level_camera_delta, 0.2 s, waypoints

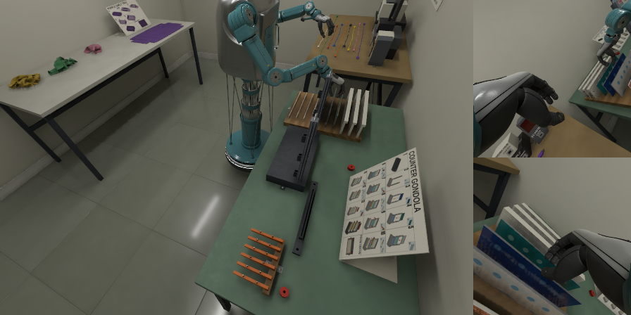R 543 724 1134, 11 99 -6, 90 -13 -41, 18, tips 15 30 124, 24 63 126, 7 63 125. L 576 547 1584, 30 87 -40, -52 50 70, 30, tips 15 -25 125, 23 -70 125, 6 -70 125. Base. Camera 1600, -4 74 67, 100 5 0

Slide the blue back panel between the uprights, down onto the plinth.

R500503499500500500501t500500500i500500500m500500500 L500500500500500500501t500501500i500500500m500500500 B500500500
